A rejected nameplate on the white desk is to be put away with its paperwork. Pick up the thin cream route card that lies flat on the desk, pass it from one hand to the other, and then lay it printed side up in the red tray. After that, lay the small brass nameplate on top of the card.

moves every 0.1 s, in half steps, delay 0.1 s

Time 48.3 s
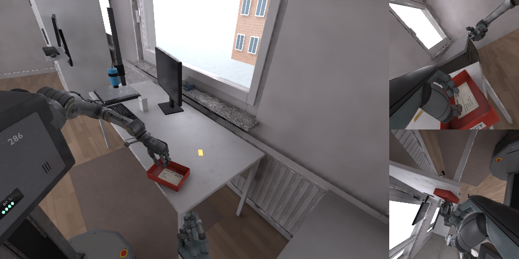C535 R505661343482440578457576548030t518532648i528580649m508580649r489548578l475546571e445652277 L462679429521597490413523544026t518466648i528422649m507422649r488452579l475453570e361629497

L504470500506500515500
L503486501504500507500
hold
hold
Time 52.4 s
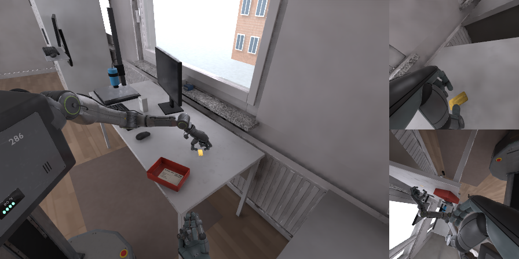C535 R505662343482440578457576548030t518532648i528580649m508580649r489548578l475546571e444652277 L518696475500600500400500492024t520473628i520415629m507448589r488452579l475453570e408646482

hold
hold
L503508501
L503512501
L503514501
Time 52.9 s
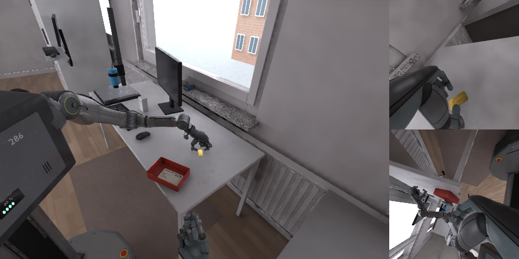C535 R505662343482440578457576548030t518532648i528580649m508580649r489548578l475546571e444652277 L518696476500600500400500492024t520473628i520415629m507448589r488452579l475453570e408646482

L501514502
L501516502
L501518502
L501518502
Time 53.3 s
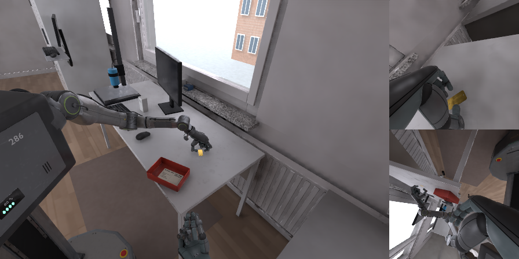C535 R505662343482440578457576548030t518532648i528580649m508580649r489548578l475546571e444652277 L518698475501600500400501492024t520473628i520415629m507448589r488452579l475453570e407647481

L501516502
L501516502
L503516501
L503516501
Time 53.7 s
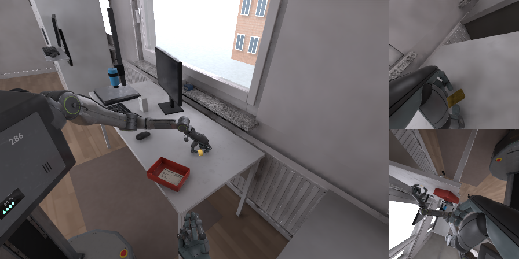C535 R505662343482440578457576548030t518532648i528580649m508580649r489548578l475546571e444652277 L518701475500600500400500492024t520473628i520415629m507448589r488452579l475453570e407649480

L501504502i500500501
hold
hold
hold
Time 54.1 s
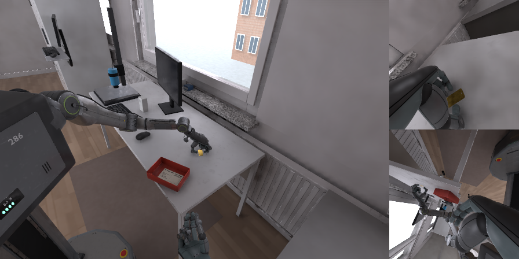C535 R505662343482440578457576548030t518532648i528580649m508580649r489548578l475546571e444652277 L518701476501600500400501492024t520473628i520415629m507448589r488452579l475453570e407649480

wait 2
L503504501t500499500i500501501
Lt500496500i500504500
Lt500495500i500505500
Li501505500
Li500505500
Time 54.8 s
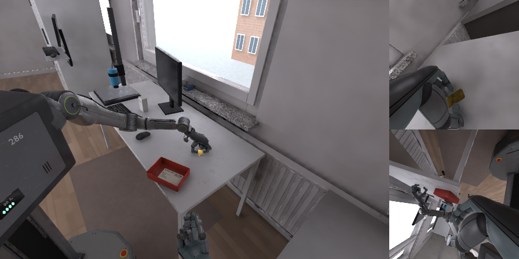C535 R505662343482440578457576548030t518532648i528580649m508580649r489548578l475546571e444652277 L518701475501600500400501492019t520470628i520418630m507448589r488452579l475453570e407649480

Lt500499500i500505500
Lt501498500i501505500
Lt501497500i501505500
Lt500496500i500505500
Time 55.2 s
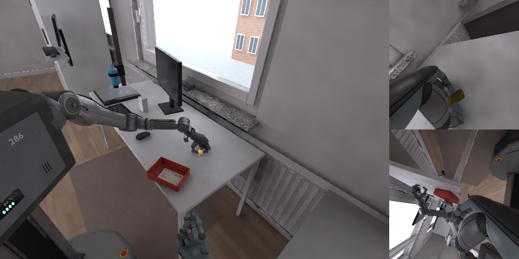C535 R505662343482440578457576548030t518532648i528580649m508580649r489548578l475546571e444652277 L518701475501600500400501492013t520467628i521424630m507448588r488452579l475453570e407649480

Lt500501500i500501500
L501506502t500498498i500503498m500500499r500500499
L501508502t500495497i501506497m500500496r500500496l500500497
Lt500492497i501507497
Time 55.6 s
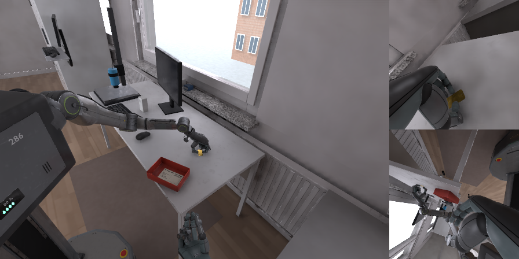C535 R505662343482440578457576548030t518532648i528580649m508580649r489548578l475546571e444652277 L518701475501600500400501492011t521466628i521426630m507448588r488452578l475453570e407649480

L501508502m500500496r500500496l501500497
L503510501m500500496r500500497l501499497
Lm500500496r500500497l501499497
Lm500500496r500500497l500499497
